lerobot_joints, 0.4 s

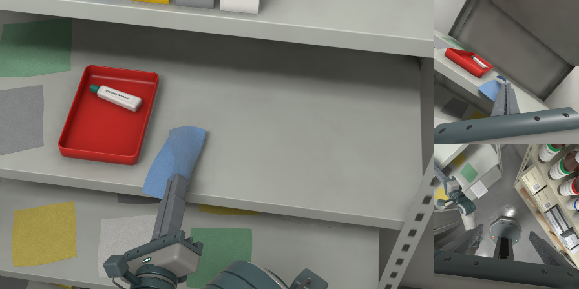R joints 115 12 -85 109 -64 91 -82, 441 43 271, 0 0 -100, 0 -100 0, 128. L joints 7 5 -1 113 -60 -55 96, 647 449 48, 70 71 -1, 51 -50 70, 2. Torso joints 793. Camera 305 -107 997, 37 49 -79, 80 -59 1
{"right_j1.pos": 115.0, "right_j2.pos": 11.7, "right_j3.pos": -85.3, "right_j4.pos": 108.6, "right_j5.pos": -63.8, "right_j6.pos": 91.1, "right_j7.pos": -81.7, "right_grip.pos": 100, "left_j1.pos": 7.2, "left_j2.pos": 5.3, "left_j3.pos": -0.8, "left_j4.pos": 113.4, "left_j5.pos": -59.6, "left_j6.pos": -55.4, "left_j7.pos": 96.1, "left_grip.pos": 1, "t1.pos": 793.5}

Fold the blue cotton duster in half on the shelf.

{"right_j1.pos": 115.0, "right_j2.pos": 11.7, "right_j3.pos": -85.3, "right_j4.pos": 108.6, "right_j5.pos": -63.8, "right_j6.pos": 91.1, "right_j7.pos": -81.7, "right_grip.pos": 100, "left_j1.pos": 3.3, "left_j2.pos": -2.1, "left_j3.pos": 9.7, "left_j4.pos": 113.8, "left_j5.pos": -60.0, "left_j6.pos": -42.3, "left_j7.pos": 132.4, "left_grip.pos": 0, "t1.pos": 793.0}
